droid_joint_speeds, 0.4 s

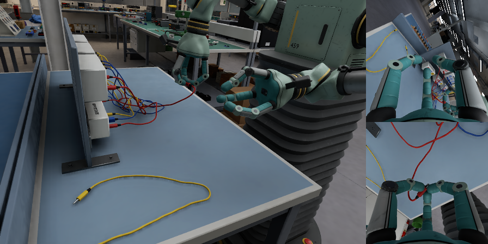R joints 109 13 -112 89 -103 84 27, 545 -30 165, 13 0 -99, -93 -35 -13, 6, tips 0 -14 132, 7 5 131, -8 6 132. L joints 89 51 -118 135 8 -94 -43, 563 196 214, 98 -14 -11, 11 -1 99, 26, tips 0 21 147, 18 -10 146, -18 -10 147. Torso joints 400. Base. Camera 861 564 384, -42 -79 -46, -90 43 8

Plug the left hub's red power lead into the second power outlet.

[0.10, 0.02, -0.12, -0.13, 0.05, -0.09, -1.66, 1.00, 0.000, 0.000, 0.000, 0.000, 0.000, 0.000, 0.000, 0.000, 0.000, -0.38, -0.71, 0.45, -0.06, 0.57, -0.90, 0.09, 0.82, 0.000, 0.000, 0.000, 0.000, 0.000, 0.000, 0.000, 0.000, 0.000, -0.002, 0.000, 0.000, 0.000]
